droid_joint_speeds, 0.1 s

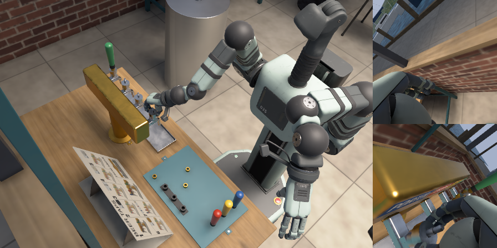R joints 152 -10 2 120 34 -17 62, 464 -312 251, 3 -8 -100, 35 -93 9, 27, tips 13 19 104, 20 59 105, 5 58 105, -9 35 47. L joints 166 4 17 71 73 -47 -13, 498 303 542, 1 0 -100, -66 -75 -1, 81, tips 13 10 103, 18 -89 104, 3 -89 105, -11 -90 102. Torso joints 691. Base. Camera 862 337 1237, -39 -43 -81, -80 60 7

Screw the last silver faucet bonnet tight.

[-0.47, -0.11, -0.07, -0.84, 0.49, -1.33, 0.70, 0.82, -0.015, -0.085, 0.020, 0.005, 0.050, 0.010, 0.000, 0.040, 0.010, 0.006, -0.010, 0.007, 0.02, 0.01, 0.01, 0.03, 0.00, 0.02, 0.01, 0.00, 0.000, 0.000, 0.000, 0.000, 0.000, 0.000, 0.000, 0.000, 0.000, 0.000, 0.000, 0.000, 0.002, 0.000, 0.000, 0.00]
